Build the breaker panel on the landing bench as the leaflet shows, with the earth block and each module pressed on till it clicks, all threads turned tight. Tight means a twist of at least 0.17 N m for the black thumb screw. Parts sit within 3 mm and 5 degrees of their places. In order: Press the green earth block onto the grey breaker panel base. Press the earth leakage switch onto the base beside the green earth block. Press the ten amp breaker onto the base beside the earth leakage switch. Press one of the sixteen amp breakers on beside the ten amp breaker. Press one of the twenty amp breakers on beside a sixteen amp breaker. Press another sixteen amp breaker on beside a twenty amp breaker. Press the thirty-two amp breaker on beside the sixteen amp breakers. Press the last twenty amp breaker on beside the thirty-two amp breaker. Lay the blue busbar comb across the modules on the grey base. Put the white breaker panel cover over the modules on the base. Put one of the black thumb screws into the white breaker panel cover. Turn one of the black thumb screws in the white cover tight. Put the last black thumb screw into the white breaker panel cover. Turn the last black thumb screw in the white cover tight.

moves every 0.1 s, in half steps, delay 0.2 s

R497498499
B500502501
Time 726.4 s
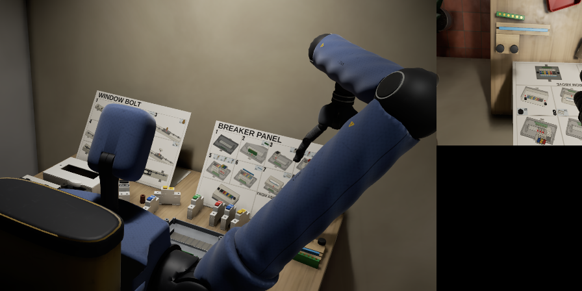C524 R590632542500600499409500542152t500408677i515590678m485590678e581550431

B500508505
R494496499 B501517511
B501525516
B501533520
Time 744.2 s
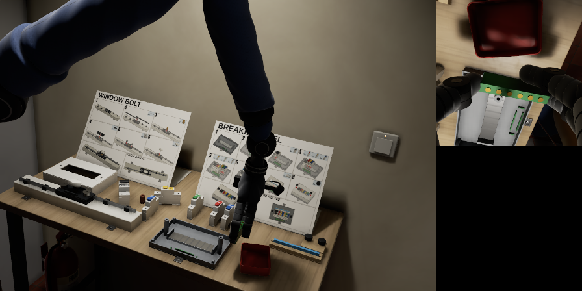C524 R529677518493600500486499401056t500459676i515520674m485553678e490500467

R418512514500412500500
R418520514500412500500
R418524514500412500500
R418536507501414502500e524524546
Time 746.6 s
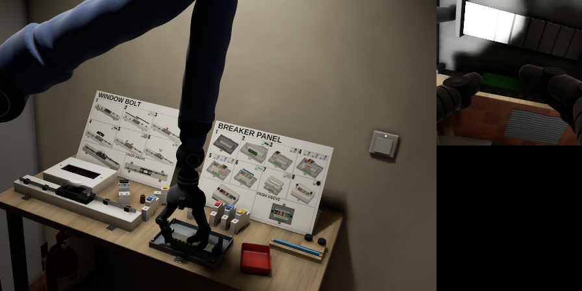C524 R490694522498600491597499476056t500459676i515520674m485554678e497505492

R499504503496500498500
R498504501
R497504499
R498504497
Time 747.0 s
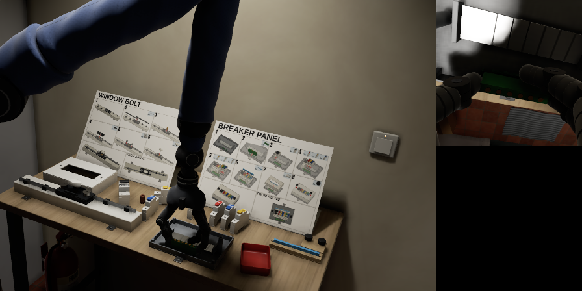C524 R490696523500599489597497476056t500459676i515520674m485554678e498507495

R499506498
R499506498
R497496499t500522495m500465494
hold
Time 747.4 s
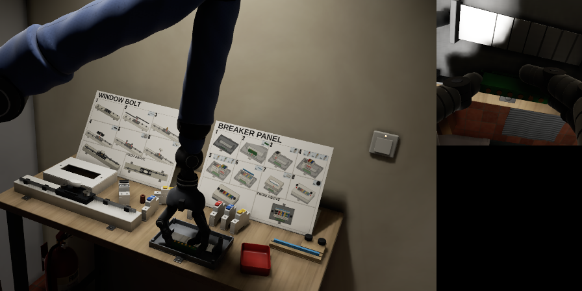C524 R490697523500599489597497476055t500459676i515520674m485554678e499508495

hold
hold
hold
hold
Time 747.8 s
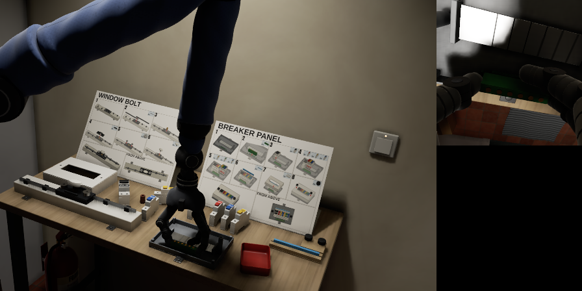C524 R490697523500599489597497476055t500459676i515520674m485554678e499508495

R497496499499500503500
R500492500497502507500
R500492500497504507500
R499498498498502504500
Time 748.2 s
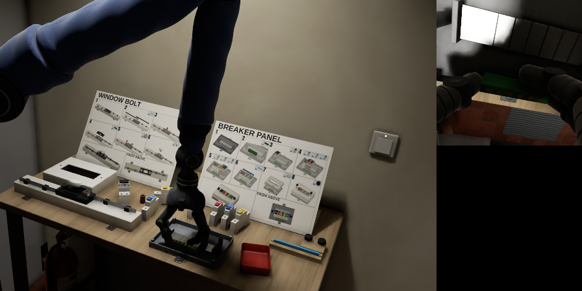C524 R490697523498599488597499476055t500459676i515520674m485554678e499508495

R499504498
R499506498
R497504499
R497504499
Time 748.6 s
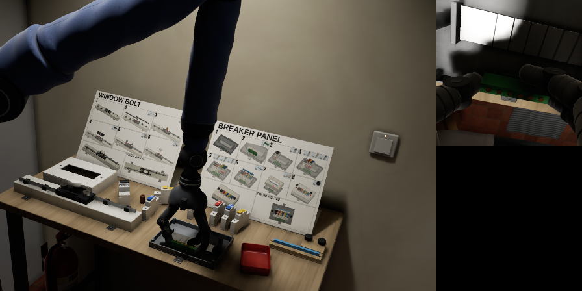C524 R490697523496599487597501475055t500459676i515520674m485554678e499508496

R497504499
R497496499
hold
hold
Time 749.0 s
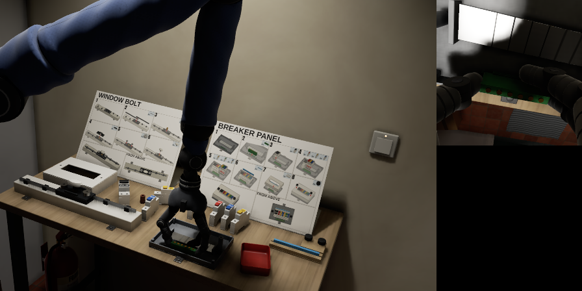C524 R490698523496599487597501475055t500459676i515520674m485554678e500509496

hold
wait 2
R498504501
R498510501
R498514501
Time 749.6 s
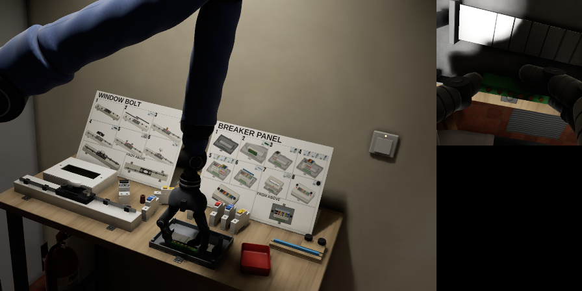C524 R490698523496599487597501475055t500459676i515520674m485554678e500509496

R498516501
R500518500t500524494m500468496
R498520501
hold
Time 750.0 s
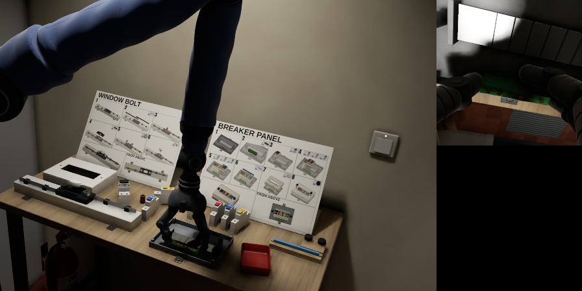C524 R490699523496599487597500475055t500460676i515520674m485554678e501510497

R500516500
R500504500
R500494500
R500492500
